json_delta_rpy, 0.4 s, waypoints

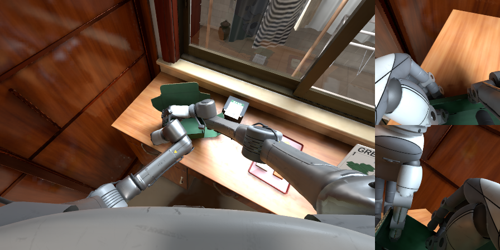R 592 129 76, -1 57 -82, -1 82 57, 5, tips 16 38 135, 25 62 135, 7 55 134, -11 64 131. L 538 141 39, 48 -16 -86, 23 -93 30, 6, tips 17 -42 134, 25 -61 135, 6 -67 134, -12 -66 131. Base. Head 2 58. Camera 123 3 815, 53 2 -85, 4 -100 0

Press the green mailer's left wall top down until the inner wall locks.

{"right": {"position": {"x": 3.9, "y": -51.4, "z": 47.7}, "rotation": {"roll": -1.3, "pitch": 0.3, "yaw": -3.6}, "grip": 0.07, "thumb": {"thumb_x": 0.0, "thumb_y": -0.5, "thumb_z": 0.0}, "index": {"index_x": 0.0, "index_y": 0.1, "index_z": 0.0}, "middle": {"middle_x": -0.4, "middle_y": 7.9, "middle_z": 1.3}}, "left": {"position": {"x": -1.2, "y": 0.1, "z": 1.7}, "rotation": {"roll": 0.1, "pitch": -0.2, "yaw": -0.2}, "grip": 0.00, "thumb": {"thumb_x": -3.0, "thumb_y": -19.0, "thumb_z": -7.5}, "index": {"index_x": -2.0, "index_y": 12.3, "index_z": -5.0}, "middle": {"middle_x": -0.2, "middle_y": 3.5, "middle_z": -1.0}, "ring": {"ring_x": 0.0, "ring_y": 1.9, "ring_z": -0.6}}, "base": {"forward": 0.1, "left": 0.0, "turn_left": 0.0}}
